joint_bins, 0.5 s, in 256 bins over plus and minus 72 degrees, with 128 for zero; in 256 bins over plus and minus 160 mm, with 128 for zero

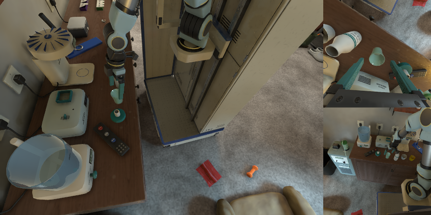R joints 54 21 -16 131 17 18 -13, 317 -534 82, 6 -19 -98, 95 32 0, 80. Torso joints 631. Camera 783 -483 627, -51 18 -84, 27 96 5

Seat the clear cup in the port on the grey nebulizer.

137 138 137 127 134 118 122 219 128
